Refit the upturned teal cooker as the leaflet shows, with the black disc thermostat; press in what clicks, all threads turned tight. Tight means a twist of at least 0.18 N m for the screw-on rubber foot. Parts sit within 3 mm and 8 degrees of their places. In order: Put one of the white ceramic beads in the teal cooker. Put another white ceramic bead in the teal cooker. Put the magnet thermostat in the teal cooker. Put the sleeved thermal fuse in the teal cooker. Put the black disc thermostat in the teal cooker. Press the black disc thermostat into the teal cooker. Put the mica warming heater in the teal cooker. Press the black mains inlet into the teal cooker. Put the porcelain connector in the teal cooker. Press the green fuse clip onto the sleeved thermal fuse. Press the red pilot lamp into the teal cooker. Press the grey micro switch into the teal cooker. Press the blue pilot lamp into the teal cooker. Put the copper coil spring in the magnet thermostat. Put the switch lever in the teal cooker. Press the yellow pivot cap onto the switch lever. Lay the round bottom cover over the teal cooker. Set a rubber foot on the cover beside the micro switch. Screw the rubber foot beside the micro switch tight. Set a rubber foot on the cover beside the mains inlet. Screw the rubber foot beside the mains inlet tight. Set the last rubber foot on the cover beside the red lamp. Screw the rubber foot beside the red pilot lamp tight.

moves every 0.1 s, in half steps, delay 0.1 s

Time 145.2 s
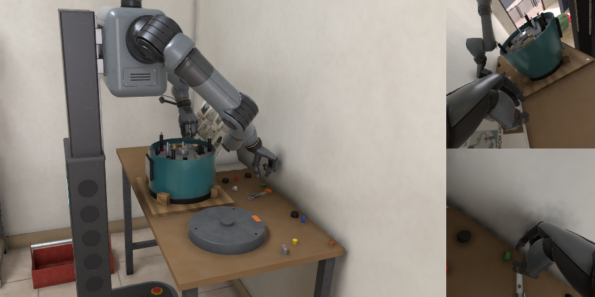C519 R546659626498600501594501534012t517527623i525566625m506544575r487540566e515573535 L465641677500600500447500585022t517472623i525434624m506434624r487459567e392531697

hold
hold
hold
R502512506504498495500
R505524511508498490500
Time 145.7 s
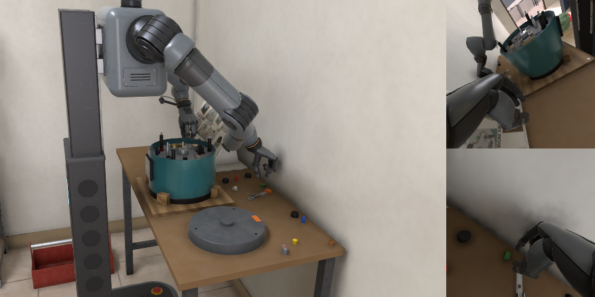C519 R547659626499600501594501534012t517527623i525566625m506544575r487540566e515573535 L465641677500600500447500585022t517472623i525434624m506434624r487459567e392531697

R503534512507498488500
R505536511507498488500
R503532508
R501524502503500498500
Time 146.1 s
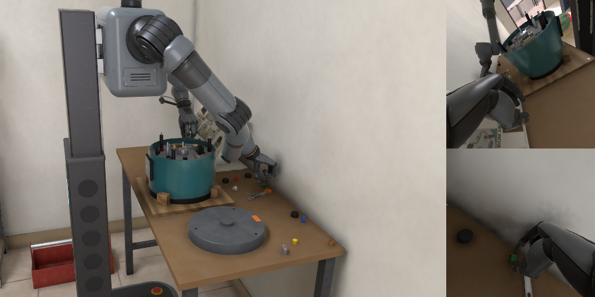C519 R548666629507600506593492535012t517527623i525566625m506544575r487540566e511576538 L465641677500600500447500585022t517472623i525434624m506434624r487459567e392531697

R500514500
R499508498
hold
R500502500
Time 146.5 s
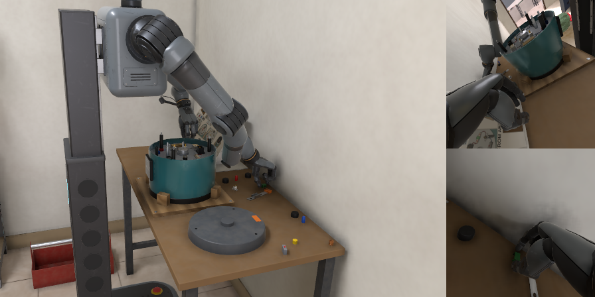C519 R548669629507600507593491535012t517527623i525566625m506544575r487540566e509578540 L465641677500600500447500585022t517472623i525434624m506434624r487459567e392531697

Rt500503500i500498500
Rt500505500i499495500
hold
Rt500504500i499495500
